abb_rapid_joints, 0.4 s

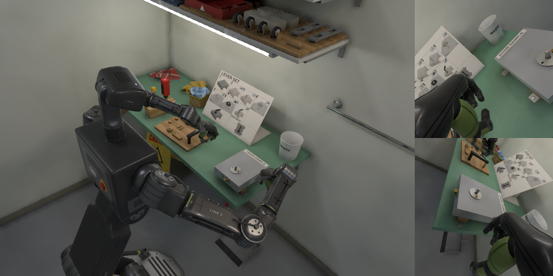R joints 55 52 -50 79 94 -69 -49, 538 -281 121, 1 0 -100, 44 90 1, 40, tips 15 9 125, 15 85 125, 6 44 74, -10 40 66, -21 39 59. L joints 80 37 -90 105 45 -69 66, 536 97 143, 4 3 -100, -98 19 -3, 7, tips 17 -31 107, 18 -63 108, 7 -44 74, -10 -40 66, -22 -39 60. Torso joints 467. Base. Camera -289 -797 1147, 52 58 -63, 76 -65 4
T_ROB_R: MoveAbsJ [54.5,51.7,-50.2,79.4,94.1,-69.2,-48.5], vmax, fine, tool0;
T_ROB_R: g_MoveTo 40.3;
T_ROB_R: Set_thumb [14.9,8.8,124.8];
T_ROB_R: Set_index [15.0,84.6,125.3];
T_ROB_R: Set_middle [6.3,43.6,74.0];
T_ROB_R: Set_ring [-9.9,40.3,65.6];
T_ROB_R: Set_little [-21.2,38.6,59.1];
T_ROB_L: MoveAbsJ [80.2,36.7,-90.3,105.3,44.9,-68.8,65.7], vmax, fine, tool0;
T_ROB_L: g_MoveTo 7.0;
T_ROB_L: Set_thumb [17.4,-31.4,106.6];
T_ROB_L: Set_index [17.8,-62.9,108.1];
T_ROB_L: Set_middle [6.6,-43.8,74.4];
T_ROB_L: Set_ring [-10.1,-40.2,65.8];
T_ROB_L: Set_little [-21.7,-38.7,59.8];
Set_torso [467.4];
Set_base [0.0,0.0,0.0];

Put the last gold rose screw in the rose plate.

T_ROB_R: MoveAbsJ [54.5,51.6,-50.3,79.3,94.0,-69.2,-48.6], vmax, fine, tool0;
T_ROB_R: g_MoveTo 40.6;
T_ROB_R: Set_thumb [14.8,8.4,124.6];
T_ROB_R: Set_index [15.0,84.8,125.3];
T_ROB_R: Set_middle [6.3,43.7,73.9];
T_ROB_R: Set_ring [-10.0,40.2,65.6];
T_ROB_R: Set_little [-20.8,38.8,58.7];
T_ROB_L: MoveAbsJ [79.3,52.4,-91.2,108.0,48.5,-58.6,55.8], vmax, fine, tool0;
T_ROB_L: g_MoveTo 6.3;
T_ROB_L: Set_thumb [17.4,-30.8,106.3];
T_ROB_L: Set_index [17.8,-62.1,108.0];
T_ROB_L: Set_middle [6.5,-43.9,74.6];
T_ROB_L: Set_little [-21.5,-38.7,60.0];
Set_base [-0.1,-0.1,0.0];
